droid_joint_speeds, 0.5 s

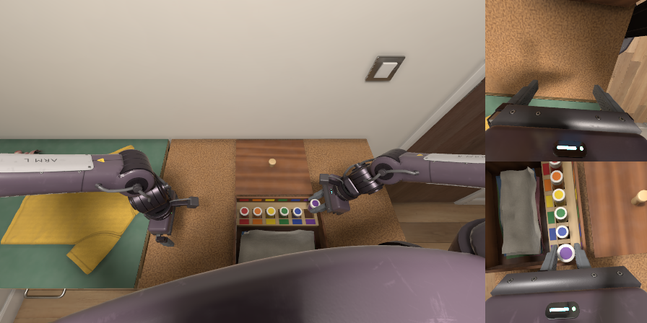R joints 63 80 -111 104 -29 6 32, 341 -314 98, 11 41 -90, 97 -26 0, 31. L joints 89 33 -126 109 -55 -13 60, 371 139 137, 0 0 -100, -97 23 0, 110. Torso joints 881. Base. Camera 122 -18 799, 53 -12 -84, -23 -97 0

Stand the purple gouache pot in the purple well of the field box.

[-0.12, -0.13, -0.06, -0.15, 0.16, 0.03, -0.06, 0.74, 0.00, 0.00, 0.00, 0.01, 0.00, -0.01, 0.00, 0.00, 0.001, 0.000, 0.000, 0.000]
